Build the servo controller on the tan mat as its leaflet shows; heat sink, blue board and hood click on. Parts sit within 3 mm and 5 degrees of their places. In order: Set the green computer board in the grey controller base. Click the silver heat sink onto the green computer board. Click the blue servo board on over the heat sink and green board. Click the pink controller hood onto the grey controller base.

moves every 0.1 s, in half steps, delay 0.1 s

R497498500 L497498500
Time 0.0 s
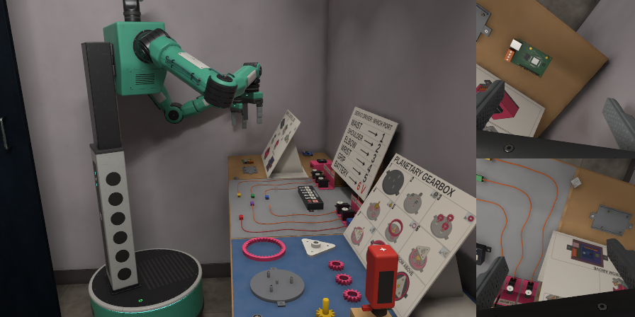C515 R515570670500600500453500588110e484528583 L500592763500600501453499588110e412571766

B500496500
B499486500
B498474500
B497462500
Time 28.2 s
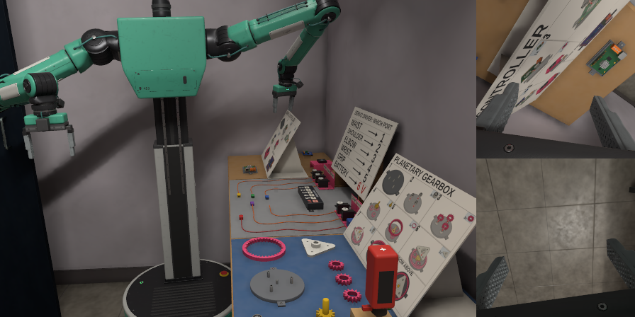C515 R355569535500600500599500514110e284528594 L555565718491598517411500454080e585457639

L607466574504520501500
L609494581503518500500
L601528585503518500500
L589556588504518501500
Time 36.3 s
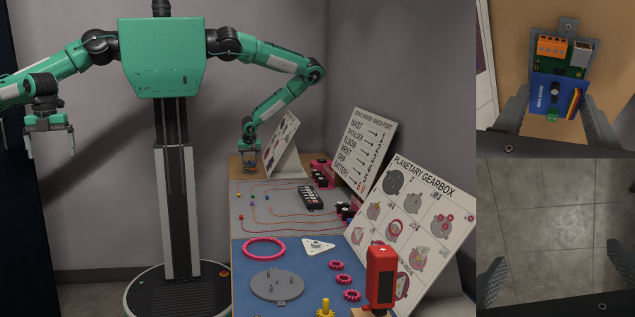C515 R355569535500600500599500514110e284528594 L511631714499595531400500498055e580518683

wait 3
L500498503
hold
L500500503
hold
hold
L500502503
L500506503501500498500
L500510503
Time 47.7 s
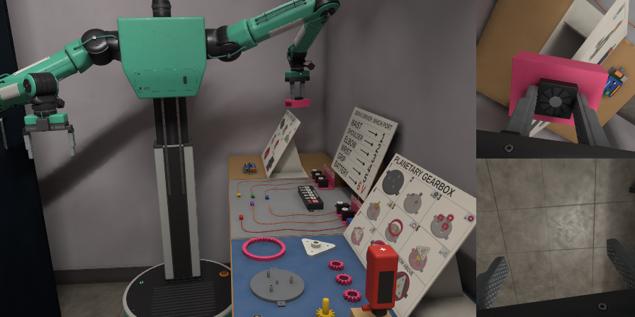C515 R355569535500600500599500514110e284528594 L567552713501600500413501452039e582452633

L407544504499434502500
L414554505500436500500
L419564504500436500500
L426572502500436500500
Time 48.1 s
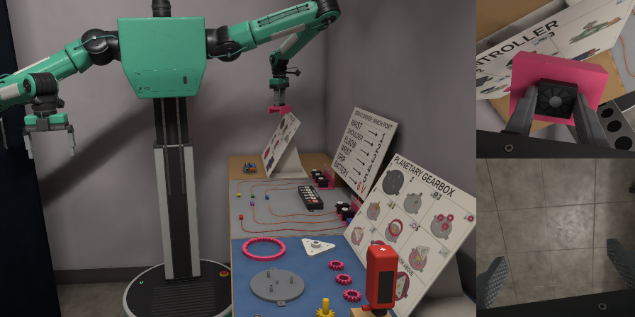C515 R355569535500600500599500514110e284528594 L546561713500600500447500415039e586459644

L432576501500436500500
L435578501500438500500
L440582500500460500500
L444588499500482500500
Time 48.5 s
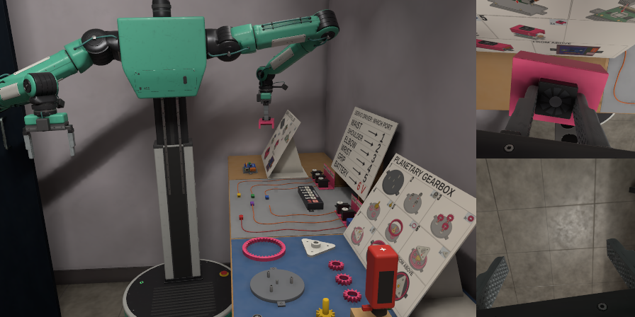C515 R355569535500600500599500514110e284528594 L531578713500600500494500400039e589475659

L449588500500494500500
L453590501
L458588502
L462584500500500500500
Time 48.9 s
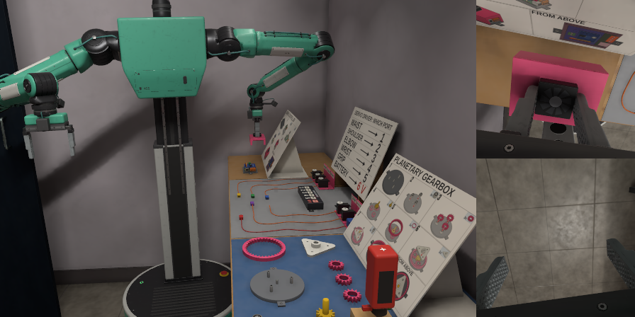C515 R355569535500600500599500514110e284528594 L520598712500600500502500400039e588494672

L467576499
L474566500
L482552500
L489538501
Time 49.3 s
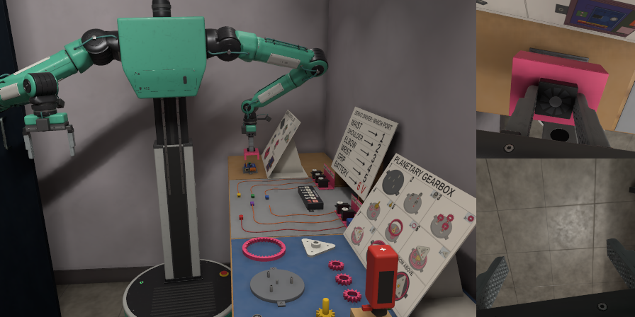C515 R355569535500600500599500514110e284528594 L512615712500600500502500400039e583510679

L495518503
hold
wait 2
L499500502
L499508502
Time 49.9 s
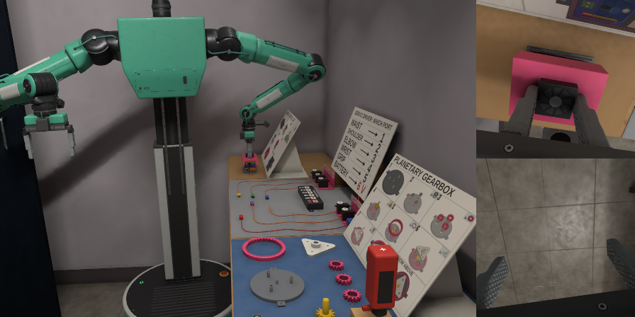C515 R355569535500600500599500514110e284528594 L511621712500600500502500400039e582514681

L499522502500498500500
L497530500
L500530500
L500524500
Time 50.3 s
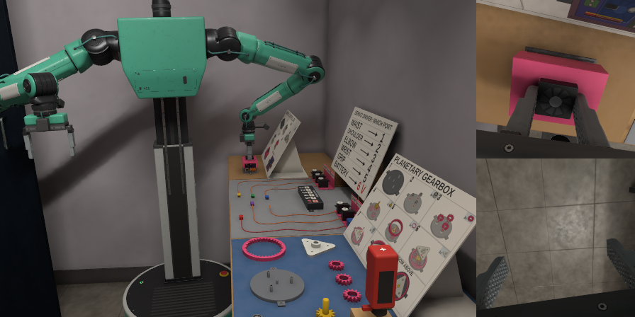C515 R355569535500600500599500514110e284528594 L511625712500600500503500400039e581517682

L499518502
L499516502
L500516503
L500516503
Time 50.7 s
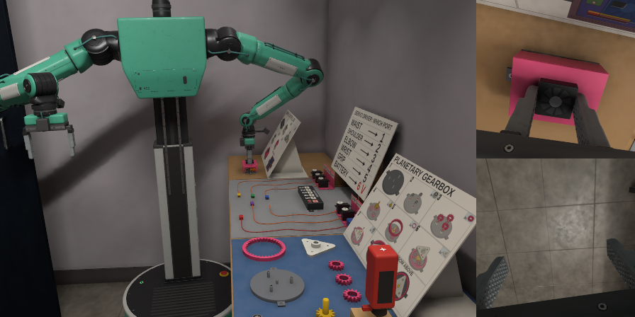C515 R355569535500600500599500514110e284528594 L511629712500600500503500400039e580520682

L500524503
L499526502
hold
L499516502
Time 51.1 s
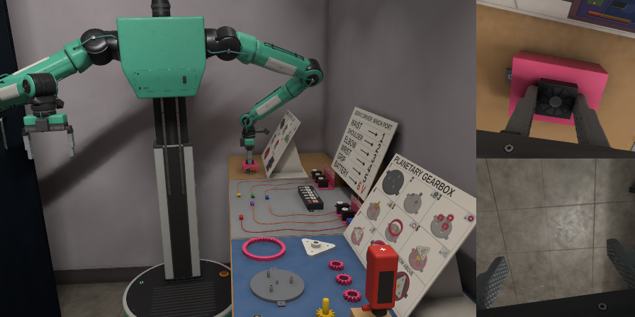C515 R354570535500600500599500514110e284527594 L511630712501600500503500400039e580520682

L499502502
L499494502
hold
hold
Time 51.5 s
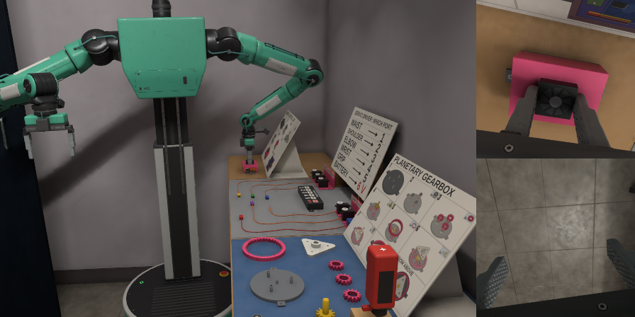C515 R355569535500600500599500514110e284528594 L511630712501600500503500400039e580520682

hold
hold
hold
hold
L497498503499500502511
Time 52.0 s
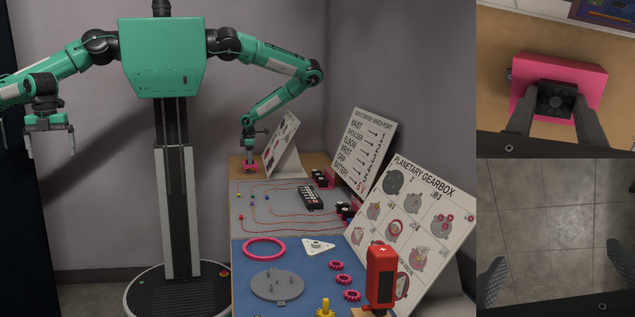C515 R355569535500600500599500514110e284528594 L511630712501600500503500400039e580520682

hold
hold
hold
L502496501500500500500
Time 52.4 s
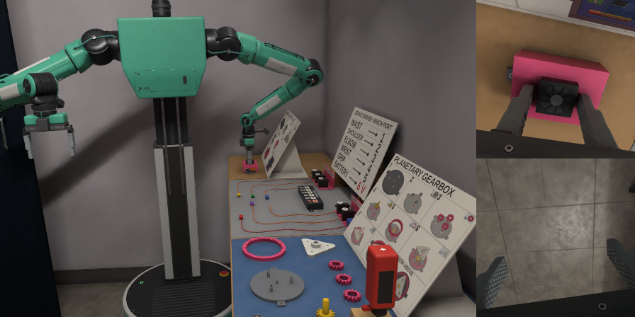C515 R355569535500600500599500514110e284528594 L510629712500600500503500400050e580520682

L502478501
L499458502500500500540
L499436502500500500540
L500418500500500500540
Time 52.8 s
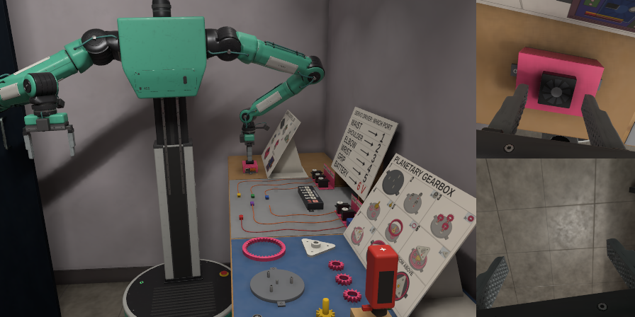C515 R355569535500600500599500514110e284528594 L511623712500600500503500400071e581517682

L499418502500500500528
L497428500
L499444502
L500460503
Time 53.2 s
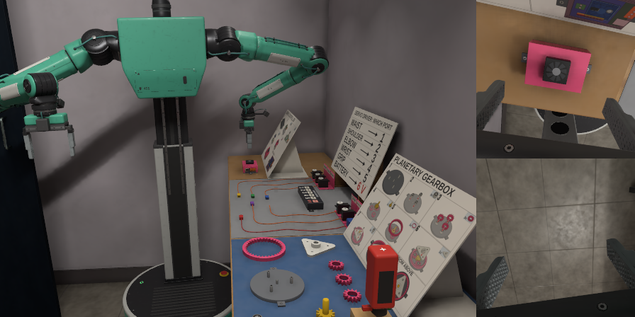C515 R355569535500600500599500514110e284528594 L511606712500600501503501400110e585506679

L500482503
L499496502
hold
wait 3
L502502501
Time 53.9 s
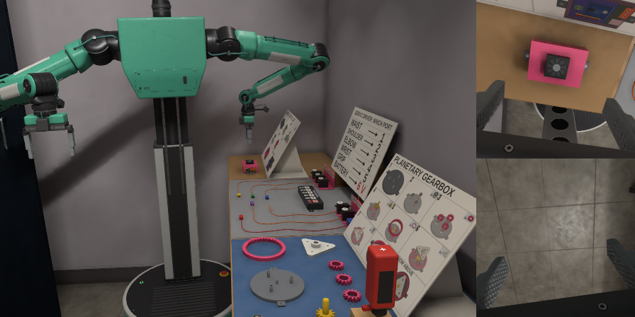C515 R355569535500600500599500514110e284528594 L511602712500600501503501400110e585503678

hold
hold
hold
hold
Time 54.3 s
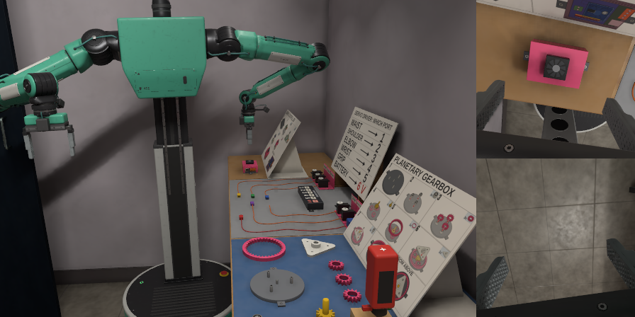C515 R355569535500600500599500514110e284528594 L511602712500600501503501400110e585503678

hold
hold
hold
hold
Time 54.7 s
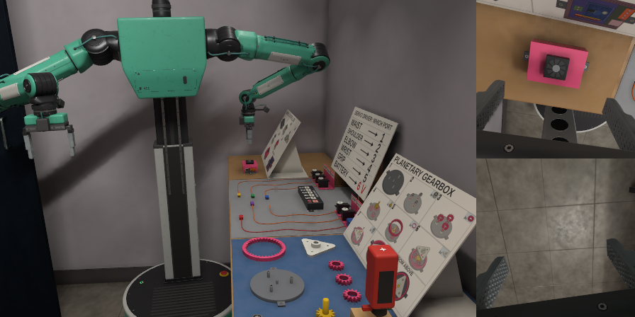C515 R355569535500600500599500514110e284528594 L511602712500600501503501400110e585503678

hold
hold
hold
hold
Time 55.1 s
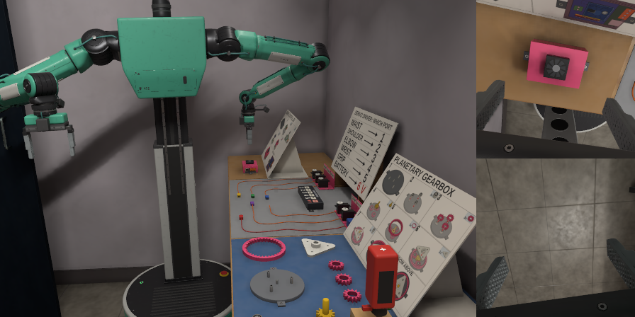C515 R355569535500600500599500514110e284528594 L511602712500600501503501400110e585503678

done
